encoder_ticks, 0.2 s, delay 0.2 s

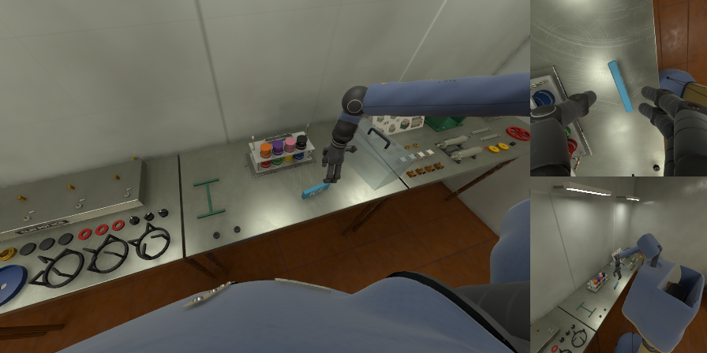R joints 92 52 -113 114 -70 -7 -29, 655 -318 177, 0 0 -100, -100 2 0, 70, tips 0 -47 177, 15 45 178, -15 45 178. Torso joints 929. Base. Head -2 54. Camera 130 -11 885, 58 -2 -81, -4 -100 0
3099,2638,767,3339,1246,1969,1722,70,0,-47,177,15,45,178,-15,45,178,929,0,0,2048,2022,2663

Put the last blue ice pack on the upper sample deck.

3084,2631,761,3333,1260,1958,1672,70,0,-47,177,15,46,178,-15,45,178,929,0,0,2048,2021,2663
